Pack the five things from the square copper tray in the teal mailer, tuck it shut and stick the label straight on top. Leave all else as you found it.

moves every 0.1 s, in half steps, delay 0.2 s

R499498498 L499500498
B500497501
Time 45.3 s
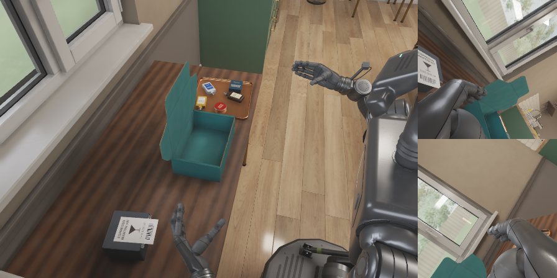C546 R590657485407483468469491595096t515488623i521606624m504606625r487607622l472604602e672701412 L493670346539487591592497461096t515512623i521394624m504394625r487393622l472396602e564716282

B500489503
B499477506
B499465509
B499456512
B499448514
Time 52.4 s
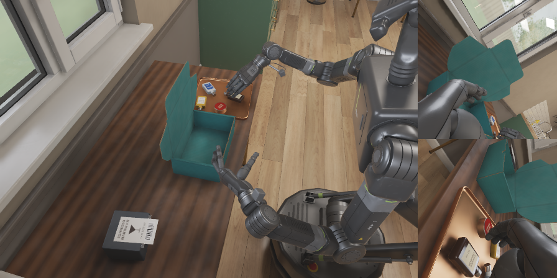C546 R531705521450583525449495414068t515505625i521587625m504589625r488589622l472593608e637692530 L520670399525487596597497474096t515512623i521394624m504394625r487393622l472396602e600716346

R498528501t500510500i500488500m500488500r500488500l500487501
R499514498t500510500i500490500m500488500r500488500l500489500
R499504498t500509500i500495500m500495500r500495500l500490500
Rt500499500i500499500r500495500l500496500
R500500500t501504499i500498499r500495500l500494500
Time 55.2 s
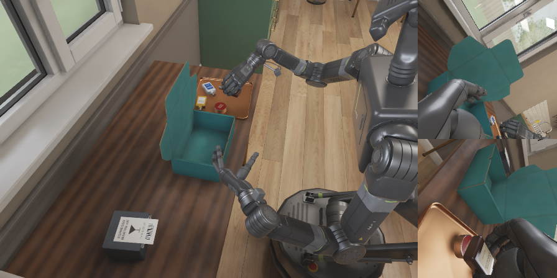C546 R521692503449583523452495413039t515517624i521571625m504571626r488565622l472567610e619690527 L520670399525487596597497474096t515512623i521394624m504394625r487393622l472396602e600716346

R449476397500484500500
R449478397498482501500t499516497m500495498
R449482397500482500500
R449484397500482500500
R450494399498484501500
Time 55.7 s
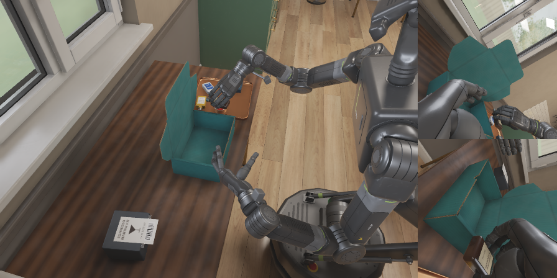C546 R507687477447583517464495407039t514517624i521571625m504572626r488565622l472567610e599689515 L520670399525487596597497474096t515512623i521394624m504394625r487393622l472396602e600716346

R452512405499486503500
R464548435501490502500
R478578467
R490598492498498501500
R497594502
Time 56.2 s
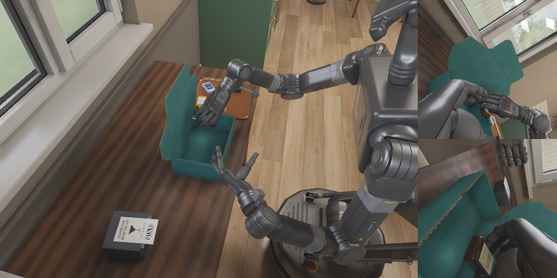C546 R496695458446583512473496404039t514517624i521571625m504572626r488565622l472567610e589689503 L520671399525487596597497474096t515512623i521394624m504394625r487393622l472396602e600716346

R500574507e526530488
R501550504
R503524501t502515497
hold
hold
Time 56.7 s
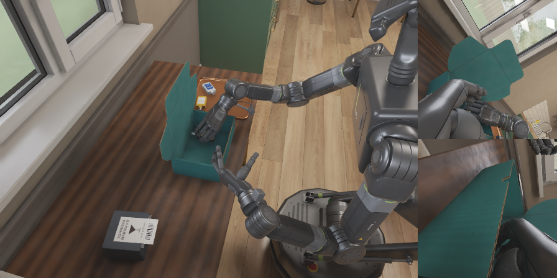C546 R495712458445583510474495404039t514517624i521571625m504572626r488565622l472567610e595696501 L520670399525487596597497474096t515512623i521394624m504394625r487393622l472396602e600716346

hold
hold
hold
R502496503
hold
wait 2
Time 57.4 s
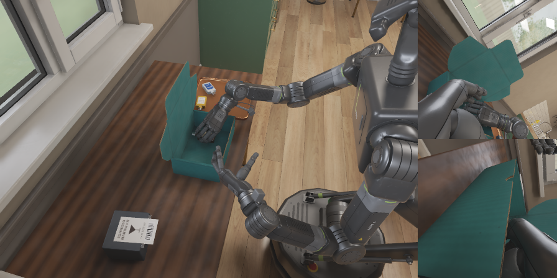C546 R496712458445583511474495404039t515517624i521571625m504572625r488565622l472567610e595696501 L520670399525487596597497474096t515512623i521394624m504394625r487393622l472396602e600716346

R500494500t500512499i500493499m500495499
R502488499t500504500i500498500m500498500
R501472497t500499500i500501500m500501500r500501500l500501500
R501454494t500499500i500501500r500502500l500502500
R501436490t500499500i500502500m500502500r500503500l500503500
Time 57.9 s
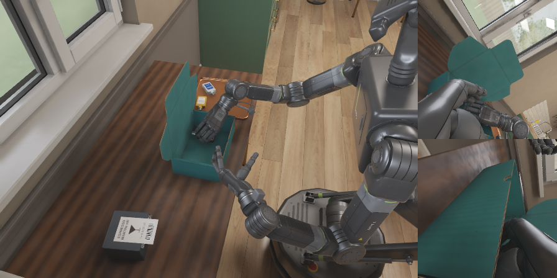C546 R496710458445583511474495404042t515516624i521572626m504572626r488565622l472567610e594695501 L520670399525487596597497474096t515512623i521394624m504394625r487393622l472396602e600716346

R504420488t500498500i500502500m500503500r500503500l500503500
R510406501500506500500t500495500i500507500m500507500r500508500l500508500
R518402520500512500500t500491500i500512500m500512500r500516500l500517500
R529430555500520500500t500487500i500516500m500515500r500522500l500519499
R537466586500528500500t500485500i500517500m500516500r500521500l501517497
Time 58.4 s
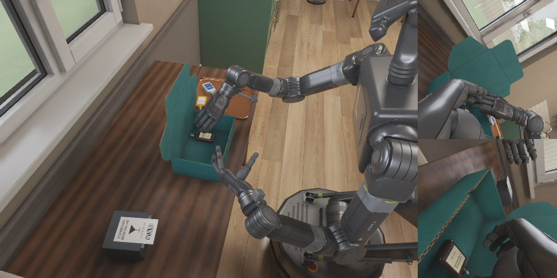C546 R497690458445583513470495405055t515510625i521580626m504581626r488575622l472578610e588688503 L520670399525487596597497474096t515512623i521394624m504394625r487393622l472396602e600716346

R539494606499532498500t500488500i500513500m500513500r500516500l501511496
R537504610500532500500t500495499i500507499m500507499l500508497e556514545
R532512611500532500500e555514540
R525514611502532499500e550510536
R510518613502532499500
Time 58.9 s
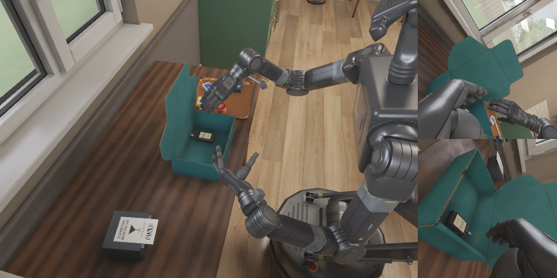C546 R506687483450583526446494416088t515496624i521598625m504598625r488599622l473597606e600690515 L520670399525487596597497474096t515512623i521394624m504394625r487393622l472396602e600716346

R498522614502534499500t500499500
R490526612500536500500
R484526611500538500500
R483526612501538502500
R483526609501538502500
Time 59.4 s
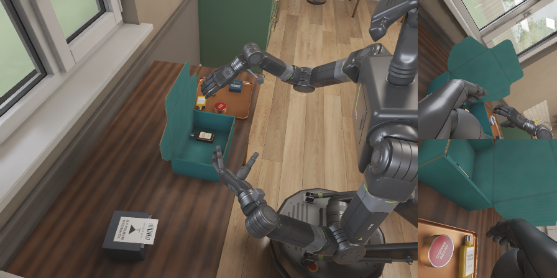C546 R506694512461583539424495436089t515495624i521599625m504598625r488599622l472598606e608690521 L520670399525487596597497474096t515512623i521394624m504394625r487393622l472396602e600716346

R486524598501534502500
R488518580502530499500
R493510548502518499500
R497502517
hold
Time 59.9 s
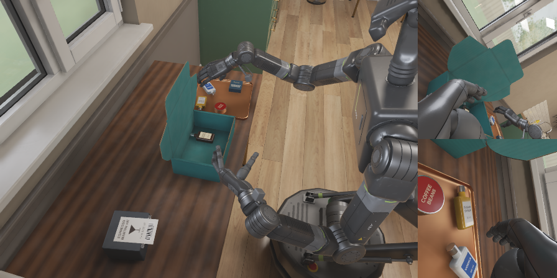C546 R503699535473583549409495458089t515495624i521599625m504598625r488599622l472598606e607689522 L520670399525487596597497474096t515512623i521394624m504394625r487393622l472396602e600716346

R501496497501500502500
hold
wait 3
R502496496
hold
R501498497
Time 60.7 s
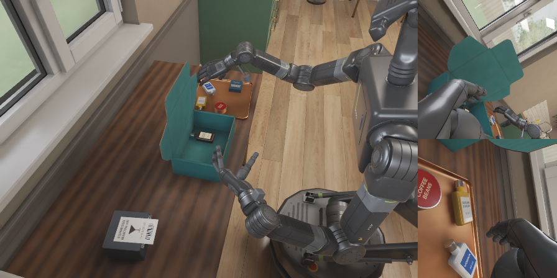C546 R502699535473583549409495458089t515495624i521599625m504598625r488599622l472598606e607689522 L520670399525487596597497474096t515512623i521394624m504394625r487393622l472396602e600716346

hold
hold
hold
R497520507t500508500i500493500m500494500r500496499l500495502
R493544514t500514500i500488500m500488500r500490499l500490504
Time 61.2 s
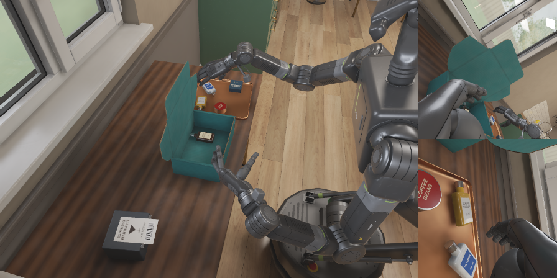C546 R502700535473583549409495458089t515495624i521599625m504598625r488599622l472598606e607689522 L520670399525487596597497474096t515512623i521394624m504394625r487393622l472396602e600716346

R494554516t500514500i500487500m500488500r500489500l500488503
R496544512t500513500i500487500m500488500r500487500l500488501
R499532506t500513500i500487500m500488500r500488500l500490499
R499520503t500512500i500488500m500488500r500488500l500491499
R500508500t500510500i500490500m500489500r500488500l500496500
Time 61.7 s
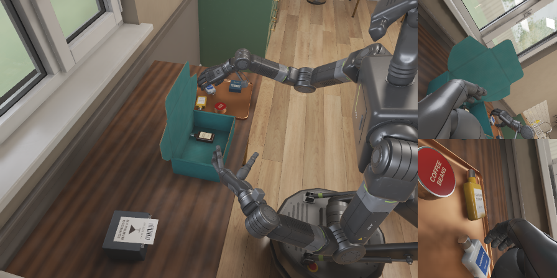C546 R501711538473583549409495458050t515515624i521579625m504580625r488582621l473579609e609692520 L520670399525487596597497474096t515512623i521394624m504394625r487393622l472396602e600716346

Rt500497500i500501500m500495500r500495500l500495500
Rt501503500i500499500m501501500r500496500
R502500499t501510498i500496499m501500499
R502492499t502515498i500493499m500499499
R502480499t502513498m500497499
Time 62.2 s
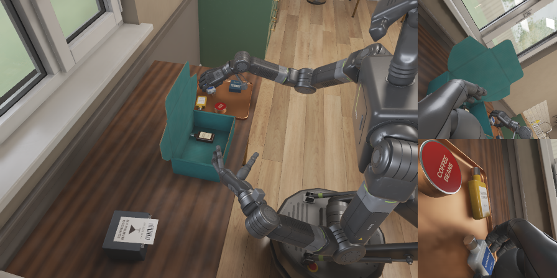C546 R501712538473583549409495458041t515518624i521574625m504575625r488571622l473572609e609692520 L520670399525487596597497474096t515512623i521394624m504394625r487393622l472396602e600716346

R499456496t501513498i500490499m500494499r500497500l500498500
R501434490i499490498
R502424482t501513498l500498500
R503426476e478484500
R502450482
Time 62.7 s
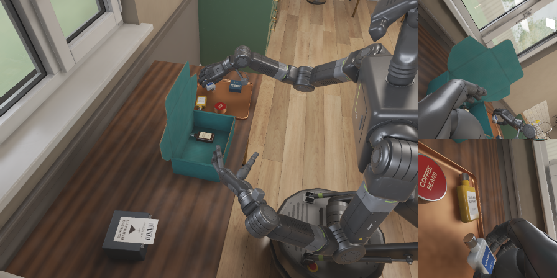C546 R501701536473583549409495458040t515519624i521573625m504574625r488568622l472570609e607689522 L520670399525487596597497474096t515512623i521394624m504394625r487393622l472396602e600716346

hold
hold
R502498499
Rt500515497
R505494482500494500500
R511488452500484500500
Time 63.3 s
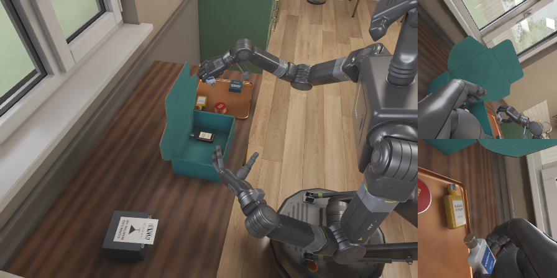C546 R501695534473583549409495458040t516519624i521573625m504574625r488568621l472569609e605688521 L520670399525487596597497474096t515512623i521394624m504394625r487393622l472396602e600716346

R516482420500474500500
R518478400500468500500
R514476390500464500500
R511478385500462500500
R506478386500462500500
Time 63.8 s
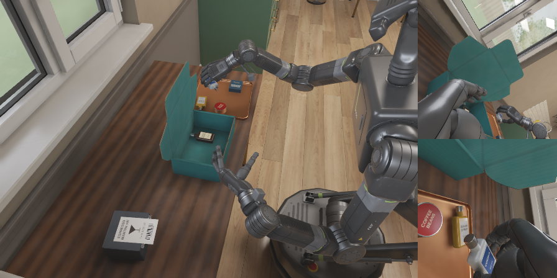C546 R503692517464583543419495442039t515519624i521573625m504574625r488568621l472569609e605689520 L520670399525487596597497474096t515512623i521394624m504394625r487393622l472396602e600716346

R502480386500462500500
R496480388500462500500
R489484385499462498500e456498462
R483484387497466499500
R482486385498468501500
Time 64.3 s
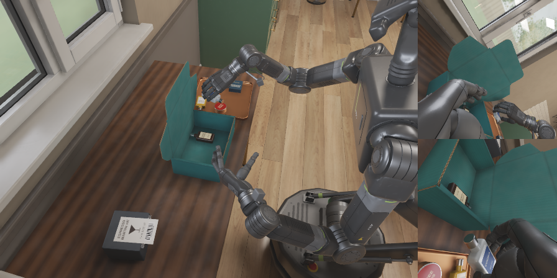C546 R503688488452583530442496419039t515519624i521573625m504574625r488568621l472569609e598689514 L520670399525487596597497474096t515512623i521394624m504394625r487393622l472396602e600716346

R478486387500470500500
R474488388500474500500
R472496389500478500500
R470510393498482501500e459478460
R474536414498486501500e474476486
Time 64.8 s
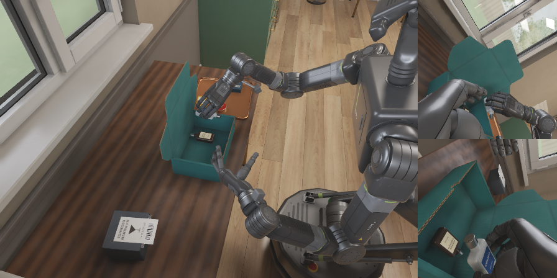C546 R496685459447583516465495406039t515519624i521573625m504574625r488568621l472569609e585686502 L520670399525487596597497474096t515512623i521394624m504394625r487393622l472396602e600716346

R479568447498490501500e495496496
R488590479
R494598494
R498582501
R501562502
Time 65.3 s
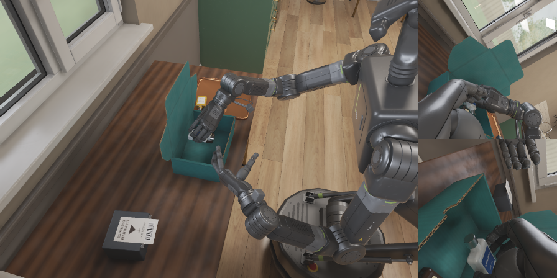C546 R490700443445583511474495404039t515519624i521573625m504574625r488568621l472569609e584687498 L520671399525487596597497474096t515512623i521394624m504394625r487393622l472396602e600716346

R501538502
hold
hold
hold
hold
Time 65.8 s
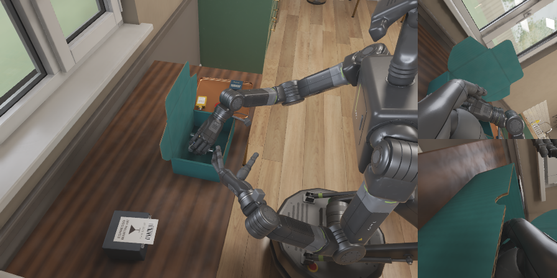C546 R490712443445583511474495404039t515519624i521573625m504574625r488568621l472569609e586690497 L520670399525487596597497474096t515512623i521394624m504394625r487393622l472396602e600716346

R502496503t501511498i501493499m500496499
R502488503t500504500i500498500m500499500
R501472502t500499500i500501500m500501500r500501500l500501500
R503454501t500499500i499501500m500501500r500502500l500502500
R504436499t500499500i500502500m500502500r500503500l500503500
R507422500t500498500i500502500m500502500r500503500l500503500
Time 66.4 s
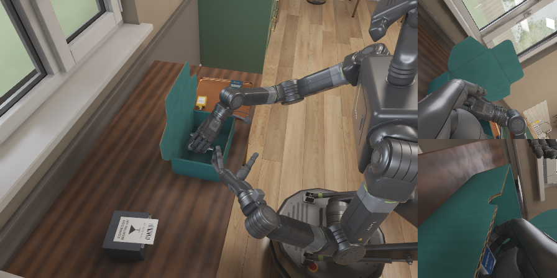C546 R490707443445583511474495404043t515517625i521575626m504576626r488568622l472570609e585689498 L520670399525487596597497474096t515512623i521394624m504394625r487393622l472396602e600716346

R513408508499508498500t500495500i500505500m500505500r500508500l500508500
R519406521495518496500t500490500i500510500m500510500r500514500l500516500
R523424535492528496500t500486500i500514500m500514500r500516501l500519499
R527454545491534494500t500484500i500517500m500516500r500518500l500517496
R527476549491538494500t500487500i500512500m500512500r500515500l500510496
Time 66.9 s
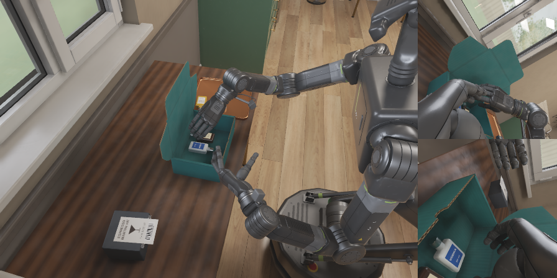C546 R493687447448584514463493407064t515508625i521586626m504587626r488584622l472588609e582683501 L520670399525487596597497474096t515512623i521394624m504394625r487393622l472396602e600716346

R526488550491540494500r500510499
R525496553491540494500l500503499
R527500556490538492500
R528502561491538494500
R528504568491538494500
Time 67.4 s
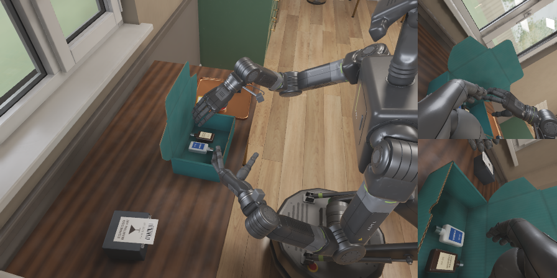C546 R500685460459588522434488426089t514495625i521598626m504598626r487599621l472600605e587686506 L520670399525487596597497474096t515512623i521394624m504394625r487393622l472396602e600716346

R530504574491540494500
R530506578490538492500
R529506584491538494500
R525510589491538494500
R515512588491540494500
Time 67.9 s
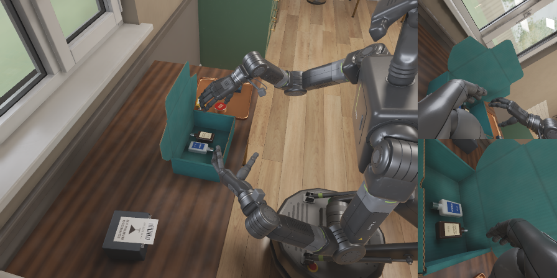C546 R508687479472592526413487453089t514495625i521598626m504598626r487599621l472599605e595689512 L520670399525487596597497474096t515512623i521394624m504394625r487393622l472396602e600716346

R502518583492538491500
R484522573492538491500
R465526566491538494500
R445528555491538494500
R434530548492538496500
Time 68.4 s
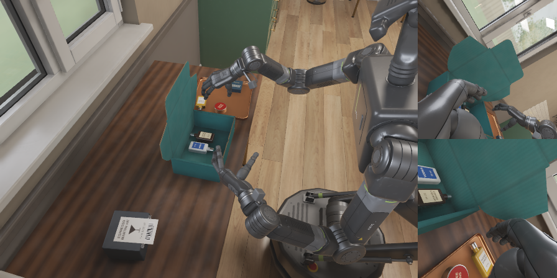C546 R507692499487596525401491486089t514495625i521598626m504598626r487599621l472599605e598689515 L520670399525487596597497474096t515512623i521394624m504394625r487393622l472396602e600716346

R430530539492534496500
R437526527495528496500
R458514513497516499500
R483502504500506500500
hold
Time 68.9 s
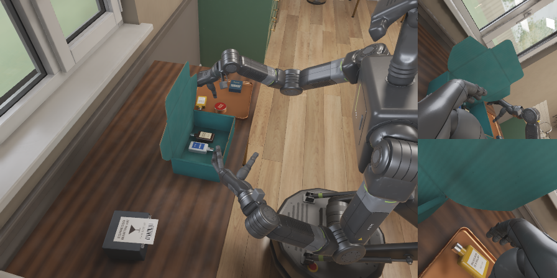C546 R492699508498598521401495512089t514495625i521598626m504598626r487599621l472599605e587684508 L520670399525487596597497474096t515512623i521394624m504394625r487393622l472396602e600716346

hold
hold
R500522507t501504500i500496500m500496500r500494500l500496502
R500546514t501510500i500490500m500490500r500488500l500491504
R500554519t500510500i500490500m500489500r500488500l500490504
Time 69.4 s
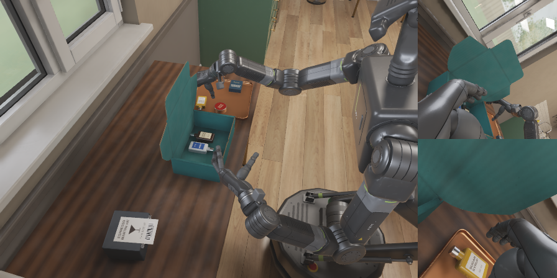C546 R491700509498598521401495513087t515496625i521597626m504598626r488598621l472598605e587684508 L520670399525487596597497474096t515512623i521394624m504394625r487393622l472396602e600716346

R500544514t500509499i500491499m500489499r500488500l501489502
R501530509t500509500i500490500m500488500r500488500l501488501
R502522503t500510500i500489500m500488500r500488500l500489500
Rt500511500i500488500m500488500r500488500l500490500
Rt500510500i500489500m500494500r500495500l500496500
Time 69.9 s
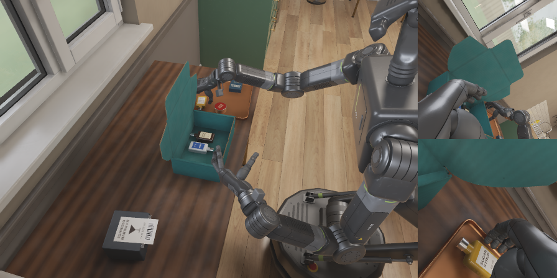C546 R491711512498598521401495513052t515512625i521579626m504578626r488577622l473579610e590688507 L520670399525487596597497474096t515512623i521394624m504394625r487393622l472396602e600716346

R502498499t500510500i500494500m500494500r500496500l500497500
R502496499t500502499i500499499m500499499r500499500l500495500
R502492499t500507499i500497499m500498499
R502482499t501513497i500493498m500497498r500498499
R502458496t501514498
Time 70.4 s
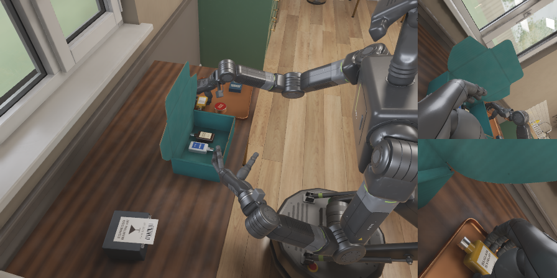C546 R491712512498598521401496513041t515516625i521573625m504572625r487572622l473571610e591688507 L520670399525487596597497474096t515512623i521394624m504394625r487393622l472396602e600716346

R503436491t500515497i500491498m500494499l500497500
R503422483
R506426477i500491499
R505450482
hold
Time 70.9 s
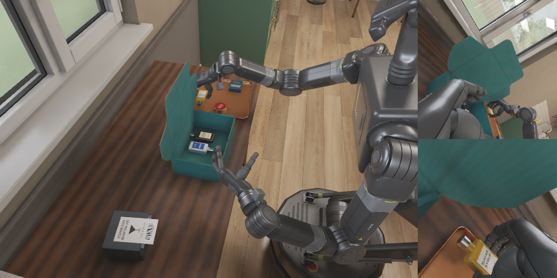C546 R492697509498598522401495513039t516517624i521572625m504571625r487571621l473567610e587684508 L520670399525487596597497474096t515512623i521394624m504394625r487393622l472396602e600716346

hold
hold
R502496499
R505494497500498500500
R527486482501488502500
R550478467501478502500
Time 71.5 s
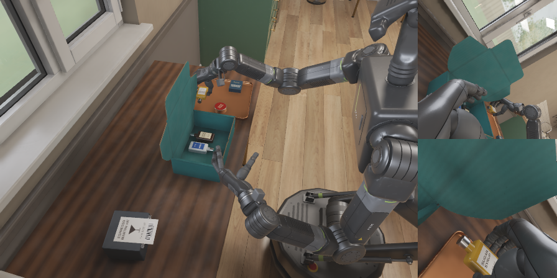C546 R492695508498598521401495513039t516517624i521572626m504571625r487571621l473567610e586683508 L520670399525487596597497474096t515512623i521394624m504394625r487393622l472396602e600716346

R566472452500468500500
R569468440499462498500
R559470430499460498500
R545474423500458500500
R524480417500458500500
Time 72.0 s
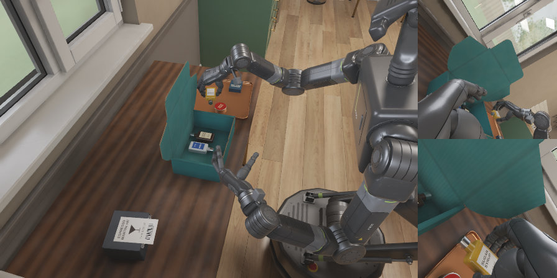C546 R504690497493598521401495489039t516517624i521572626m504571625r487571621l473567610e593687511 L520670399525487596597497474096t515512623i521394624m504394625r487393622l472396602e600716346

R507484409499458498500
R488488402499460498500
R473492401499460498500
R464494402500458500500
R462494403498458501500e455472465
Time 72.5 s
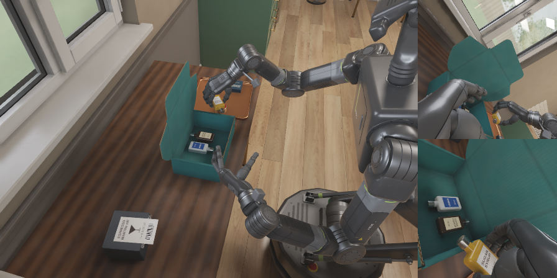C546 R507686475486598517411495455039t516517624i521572626m504571625r487571621l473567610e587686505 L520670399525487596597497474096t515512623i521394624m504394625r487393622l472396602e600716346

R464494409498460501500e459460481
R465494415498460501500t499515498m501495499e460450490
R471494423498460501500e462456479
R472494428498460501500
R475494433498460501500
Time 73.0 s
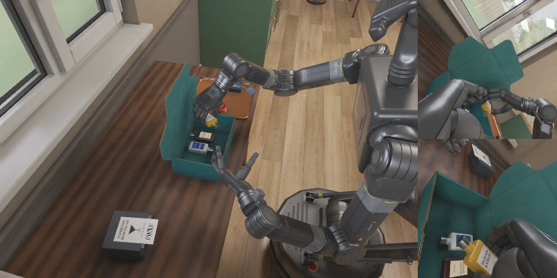C546 R497686451482598511432496427039t515517624i521572626m504571626r487571621l473567610e577676499 L520670399525487596597497474096t515512623i521394624m504394625r487393622l472396602e600716346

R475498437498460501500
R476508439500458500500
R476524442500460500500
R479554454499470503500
R485580469499482503500e498510472
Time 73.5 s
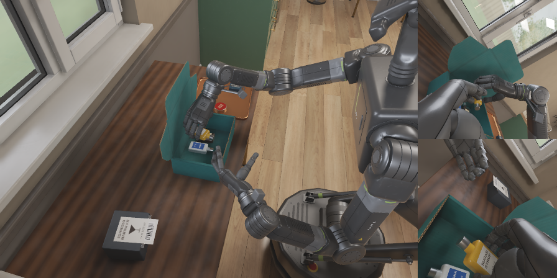C546 R490687434480598503463495407039t515517625i521571626m504571626r487571621l473567610e569669486 L520670399525487596597497474096t515512623i521394624m504394625r487393622l472396602e600716346

R490594485e505518489
R494588494500498500500e506514498
R499570498e507512503
R501546502e504508502
R502522503
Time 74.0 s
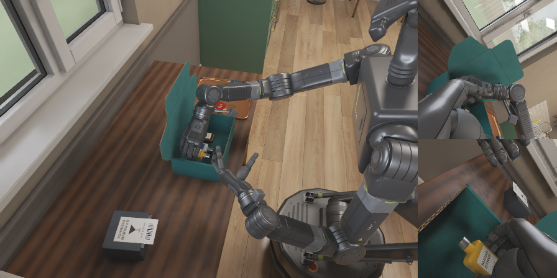C546 R486707428479598501474495404039t515517625i521571626m504571626r487571621l473567610e569672483 L520671399525487596597497474096t515512623i521394624m504394625r487393622l472396602e600716346

hold
R503498501
hold
hold
hold
hold
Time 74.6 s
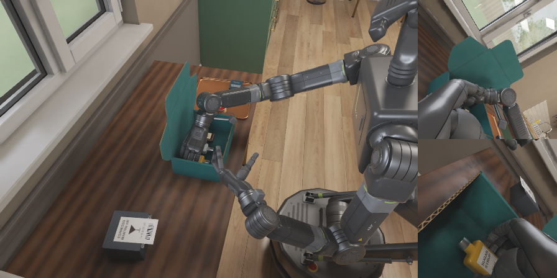C546 R486712428479598501474495404039t515517625i521571626m504571626r487571621l473567610e569673483 L520670399525487596597497474096t515512623i521394624m504394625r487393622l472396602e600716346

R502496503
hold
hold
R504498502
Rt501515497i499492498m500495498r501499500
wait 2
R501494502t501508499i500496499m500497499r500499500
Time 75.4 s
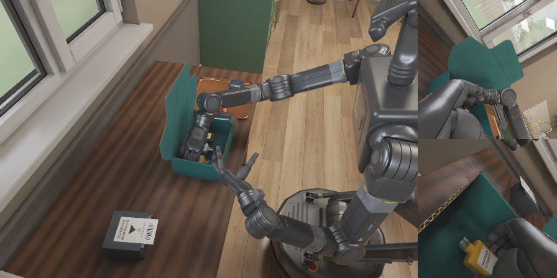C546 R486712428479598501474495404039t515517624i521571626m504571625r488572621l473567610e570673483 L520670399525487596597497474096t515512623i521394624m504394625r487393622l472396602e600716346

R501486502t500499500i501500500m500500501r499500500
R502470503i500501500m500501500r500501500l500501500
R504454507t499499500i500501500m500502500r500502500l500502500
R507436510t499499500i500502500m500502500r500503500l500503500
R512424514t500497500i500503500m500503500r500503500l500504500
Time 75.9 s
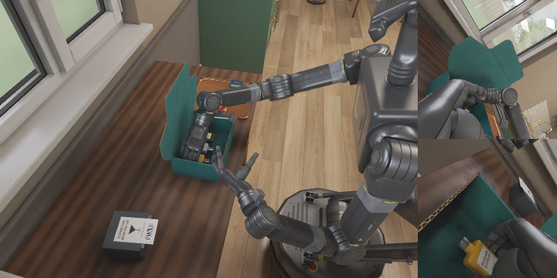C546 R486709429479598501474495404043t515515624i521573626m504573626r488572621l473567610e569671485 L520670399525487596597497474096t515512623i521394624m504394625r487393622l472396602e600716346

R518410527501506502500t500493500i500509500m500509500r500509500l500512500
R525406541503514501500t500489500i500513500m500514500r500513500l500520499
R531424558505524504500t500486500i500516500m500516500r500517500l500520498
R536452572508532504500t500484500i500517500m500517500r500517500l500517495
R537478578508536504500t500484499i500514500m500517500r500517500l500514494
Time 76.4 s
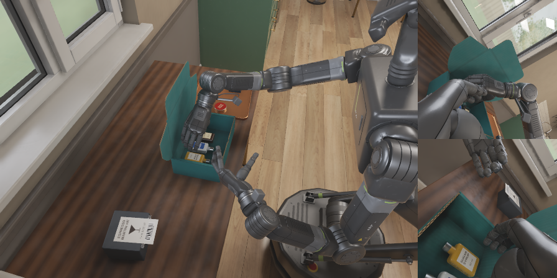C546 R490689435478597504468496405064t515506625i521585626m504585626r488585622l472586610e570667495 L520670399525487596597497474096t515512623i521394624m504394625r487393622l472396602e600716346

R536490579509538503500i500509499m500513499r500510500l500511495
R537498581511540505500i500506498r500507500
R537500586511540505500
R539504589509538506500e548508562
R540504593509538506500
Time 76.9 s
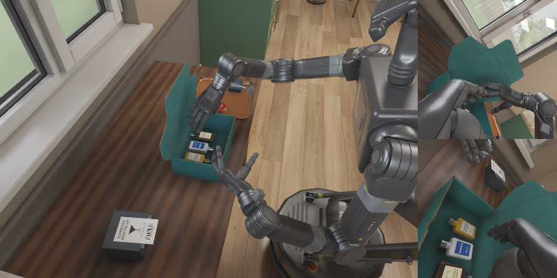C546 R498684456477595519439501421096t515488623i521601626m504606625r488606622l472603603e580670511 L520670399525487596597497474096t515512623i521394624m504394625r487393622l472396602e600716346

R541506595511538505500
R542506597511540505500
R542508599511540505500
R543510601511540505500
R542514599509538503500
